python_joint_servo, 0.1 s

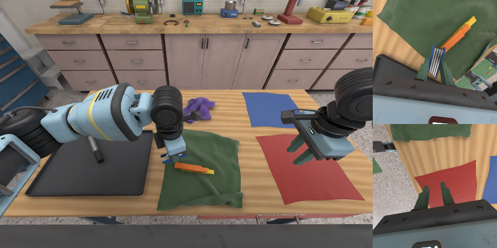R joints 93 69 -64 131 90 -101 -29, 367 -307 1003, 0 -1 -100, 100 -1 0, 29. L joints 96 21 -80 110 78 -99 18, 405 43 941, 0 0 -100, -93 -36 0, 27. Torso joints 450. Base. Head 0 49. Camera 166 0 1362, 66 0 -75, 0 -100 0
right.servo_j([1.626, 1.201, -1.126, 2.278, 1.577, -1.765, -0.504])
right.gripper.move(0.029)
left.servo_j([1.681, 0.369, -1.401, 1.925, 1.368, -1.726, 0.321])
left.gripper.move(0.027)
torso.move(0.450)
base.move(0.000, 0.000, 0.000)
head.move(-0.001, 0.849)

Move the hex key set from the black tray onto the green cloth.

left.servo_j([1.684, 0.288, -1.418, 1.890, 1.360, -1.720, 0.237])
left.gripper.move(0.000)
